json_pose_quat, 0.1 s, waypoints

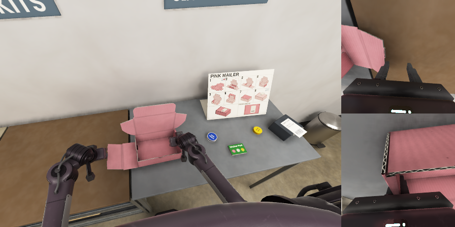R 526 -126 27, 54 10 -84, -3 100 9, 9. L 480 275 77, 36 2 -93, -5 100 1, 49. Base. Head -12 50. Camera 128 -13 771, 62 -13 -77, -20 -98 0
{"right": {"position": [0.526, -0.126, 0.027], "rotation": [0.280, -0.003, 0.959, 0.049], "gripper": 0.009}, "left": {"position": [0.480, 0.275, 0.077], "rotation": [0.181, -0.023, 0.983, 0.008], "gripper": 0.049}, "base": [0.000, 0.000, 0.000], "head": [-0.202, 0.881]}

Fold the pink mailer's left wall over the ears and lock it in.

{"right": {"position": [0.525, -0.122, 0.023], "rotation": [0.285, -0.005, 0.958, 0.043], "gripper": 0.000}, "left": {"position": [0.486, 0.260, 0.096], "rotation": [0.181, -0.017, 0.983, 0.005], "gripper": 0.050}, "base": [0.000, 0.000, -0.001], "head": [-0.195, 0.881]}
